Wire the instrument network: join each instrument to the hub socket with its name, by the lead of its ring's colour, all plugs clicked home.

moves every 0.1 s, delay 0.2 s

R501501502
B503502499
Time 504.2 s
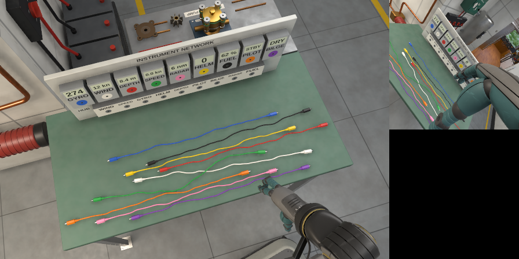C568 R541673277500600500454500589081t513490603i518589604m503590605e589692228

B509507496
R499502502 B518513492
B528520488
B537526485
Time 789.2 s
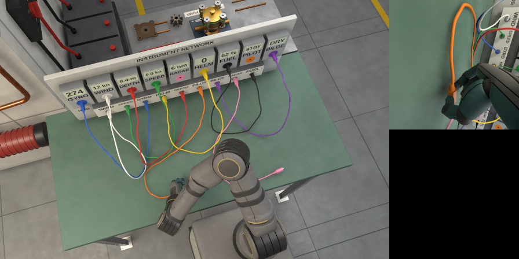C568 R491789312563569534444511582003t515527591i516548591m505537557e522696310

R513462552501498501500t500509494m500500498e550472482
R519469558503495502500m500500498e551475478
R524475561505490504500t501511494i502491495e550478474
R528480561507486505500t501513493i502489494m500501498e548481470
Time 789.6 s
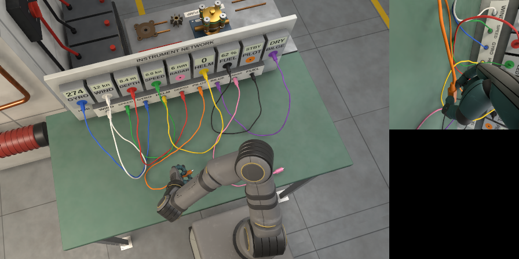C568 R493775324563570535443511581003t515527591i515548592m505537554e537687305

R532483559508483504500t502516491i503486491m500501499e546485469
R535485557508482502500t502517490i502485490e545491471
R537486555508480500500t503518490i501484490e545497476
R539486554507480498500e545503480
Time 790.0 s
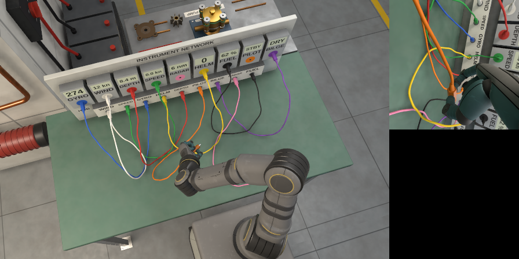C568 R501767344554570547432503573003t514527590i518548592m505538552e553680296

R541487552505479496500e543506483
R542487550504479494500t503517491i503485491e538508485
R542487548502479492500t503515492i503487492e530508487
R542488546501479490500t502514493i502488493
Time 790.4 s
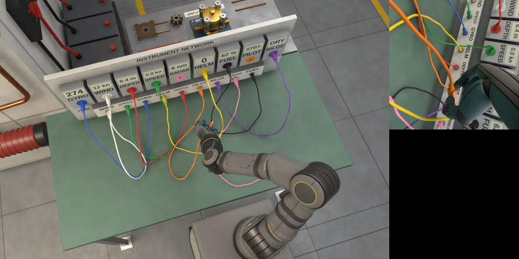C568 R512762363542565563417499556004t514527591i516548592m505538552e568680289

R542488544499480488500t502513493i502489494
R540488542498480487500t501512494
R538488540496481486500t501511495
R536489537494481486500
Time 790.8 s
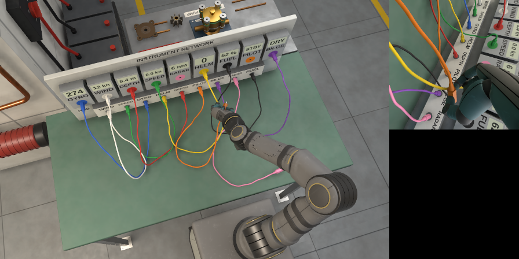C568 R526758379532560573406508534003t514527591i517548592m505538552e575682285

R534488534493482485500i498490494
R532488531492483485500i498491495
R529489529491483485500t503509496i498492496
R525492526490484485500i498492495
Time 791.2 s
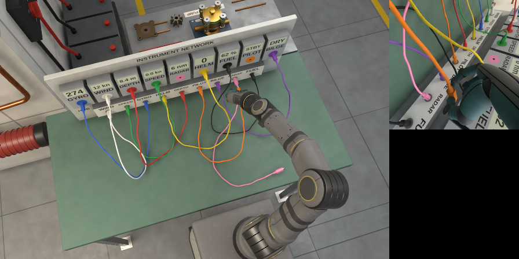C568 R538753392525560576404525512003t513527591i519547592m505538552e570680288

R520494523490485485500
R515496518490487486500t502509496
R509498513492489488500
R505499508494493491500t500507497i501493497
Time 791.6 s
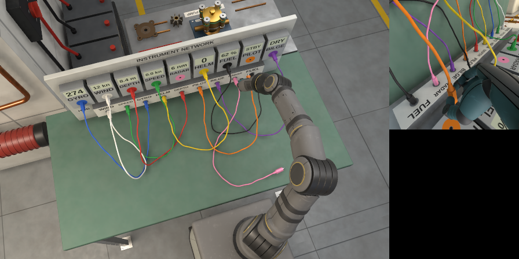C568 R547750401521564574409541490004t514526591i515548592m505538552e567684297

R502500504t500505497i501495497m500500501
hold
Rm500499502
Rt500507497i501494497
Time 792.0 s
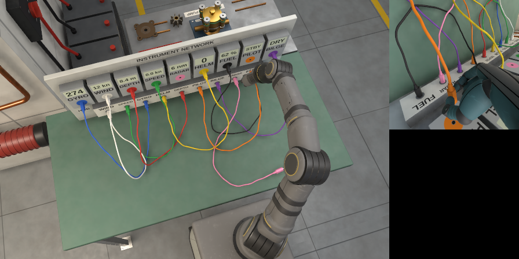C568 R549749404521567571416550477004t514526591i515548592m505538552e565687303

Rt500508497i502493496
R500501501499499500500t500509497i502492496m500501499
R501499505
R502498511498498500500
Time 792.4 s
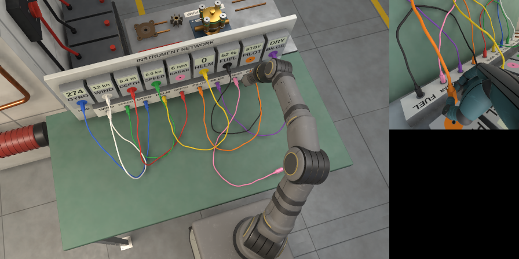C568 R550749404521567571417550477004t513526591i516547592m505537554e565687303

R503497515497498499500t501507497i500493496
R503497517497497499500
R501498516497497499500t501506497
R500499514
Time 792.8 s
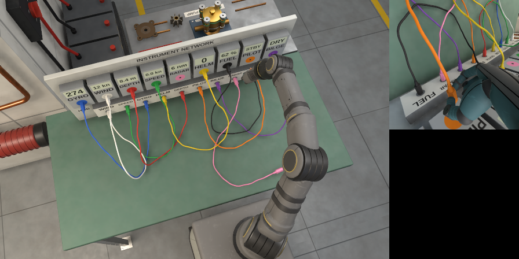C568 R550748407520569570417550475004t512527591i517547592m505538553e565690306

R500500509i500494497
R499500505
hold
hold
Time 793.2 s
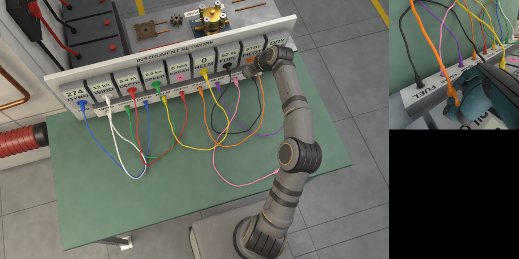C568 R550748412519571568418550471004t512526591i516547592m505538553e564695312

R500501500
hold
R501501501
R501501502
R501502503
R500501505
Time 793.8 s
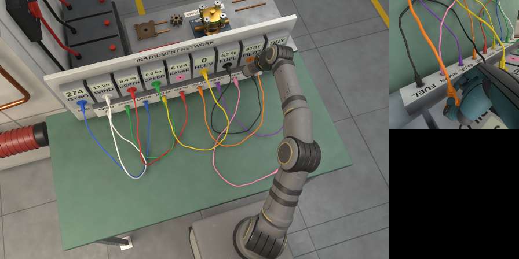C568 R550748412519571568418550471004t512526591i515547592m505538553e564695312

R499501505
R499501505
hold
hold
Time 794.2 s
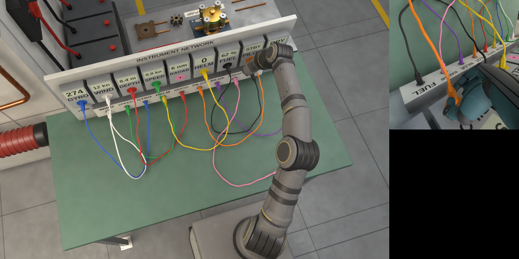C568 R550748414519571568418550471004t513526591i515547592m505538553e564697313

R500501502t500508497i501492496
Rt500509496i502491495
Rt500510496i502490494
Rt500511495i502489493
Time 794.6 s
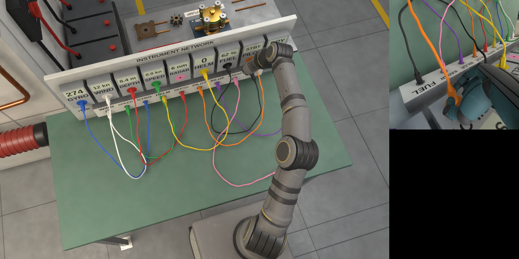C568 R550748414519571568418550471004t513526591i515547592m505538553e564697314

Rt501514493i503486491
R499501503t503522487i504480485m500499501
R499500505t505527482i504477480
R497500507t505527481i505476479m500499500
